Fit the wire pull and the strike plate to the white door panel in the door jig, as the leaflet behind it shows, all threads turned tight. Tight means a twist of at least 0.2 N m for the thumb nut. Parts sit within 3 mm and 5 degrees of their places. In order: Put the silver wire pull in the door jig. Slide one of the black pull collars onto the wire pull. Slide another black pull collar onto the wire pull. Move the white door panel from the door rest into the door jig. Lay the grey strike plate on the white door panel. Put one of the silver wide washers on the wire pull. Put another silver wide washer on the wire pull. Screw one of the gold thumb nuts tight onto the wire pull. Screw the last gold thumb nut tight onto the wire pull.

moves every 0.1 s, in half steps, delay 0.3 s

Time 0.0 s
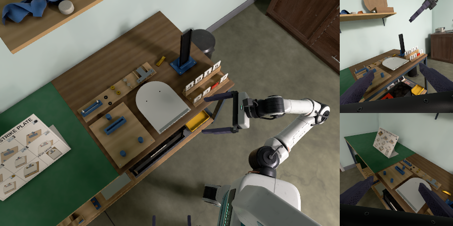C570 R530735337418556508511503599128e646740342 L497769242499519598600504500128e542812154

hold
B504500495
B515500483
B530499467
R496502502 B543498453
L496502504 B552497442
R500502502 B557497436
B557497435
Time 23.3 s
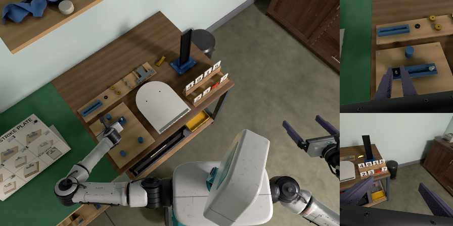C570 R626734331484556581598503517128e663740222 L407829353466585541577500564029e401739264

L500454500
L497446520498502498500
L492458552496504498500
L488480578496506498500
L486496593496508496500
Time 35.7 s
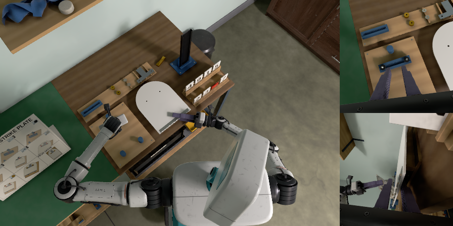C570 R499832372401500516500600500024e613799313 L422812354482593533587500549030e401739265

hold
hold
R500492498
R498472498502498500500
R494450496
R481440483
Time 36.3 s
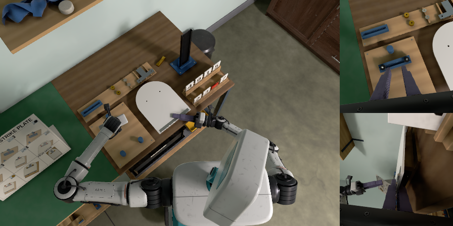C570 R499832372401500516500600500004e613799313 L422812354482593533587500549030e401739265

R463446468506498508500
R442464451
R429484441
R423494432
R423494434
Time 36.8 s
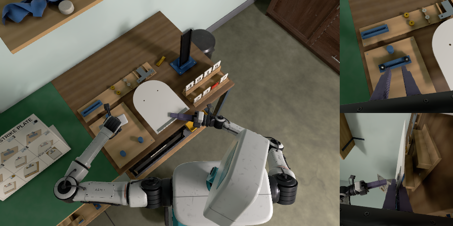C570 R494822368401502516502600500004e618796315 L422812354482593533587500549030e401739265

R423494434
R425496434
R427496434
R431496441
R442498451
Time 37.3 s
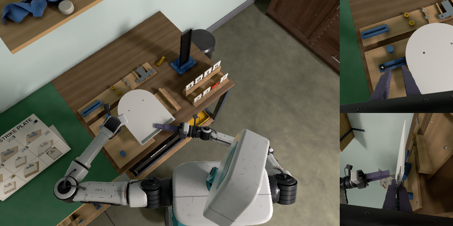C570 R474821351401501516501600500004e607802310 L422812354482593532587500549030e401739265

R454500460
R460502464
R462504466
R465504470
R473502477
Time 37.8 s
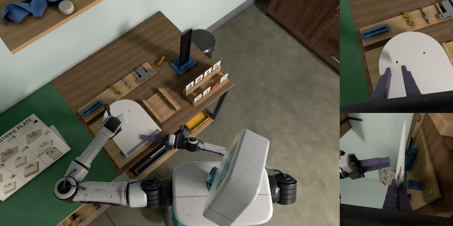C570 R456821337401501515501600500004e593806303 L422812354482593532587500549030e401739265

R483498483
R488496489
R492498492
R492498492
hold
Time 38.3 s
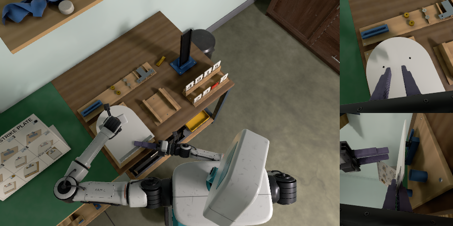C570 R447823329401501515501600500004e584808297 L422812354482593533587500549030e401739265

R498494498504500506500
hold
hold
R500496500504500504500
hold
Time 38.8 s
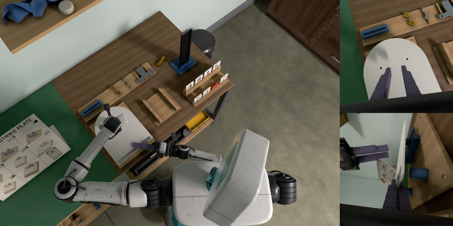C570 R446824328401500515500600500004e583808296 L422812354482593533587500549030e401739265

hold
R500498500
R500500500
R500502502
hold
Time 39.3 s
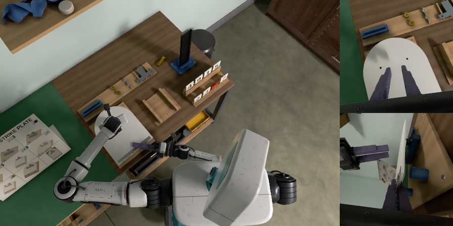C570 R446824328401500515500600501004e582809295 L422812354482593533587500549030e401739265

hold
hold
hold
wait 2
R502492498
hold
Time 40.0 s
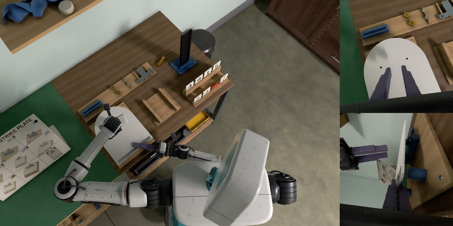C570 R445825328401500515500600501004e582809295 L422812354482593533587500549030e401739265

R500494500
hold
hold
R500496500504502504500
R498498500
hold
